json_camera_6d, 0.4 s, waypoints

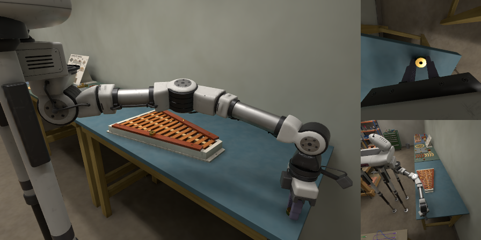R 311 250 568, 1 92 38, -29 37 -88, 26. Base. Camera 468, -1 -92 -39
{"arm": {"position": [0.311, 0.250, 0.568], "rotation": [0.957, 0.105, -0.271, -0.291, 0.368, -0.883], "gripper": 0.026}, "base": [0.000, 0.000, 0.000]}

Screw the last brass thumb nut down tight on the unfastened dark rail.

{"arm": {"position": [0.311, 0.235, 0.563], "rotation": [0.957, 0.106, -0.271, -0.291, 0.369, -0.883], "gripper": 0.000}, "base": [0.000, 0.000, 0.000]}
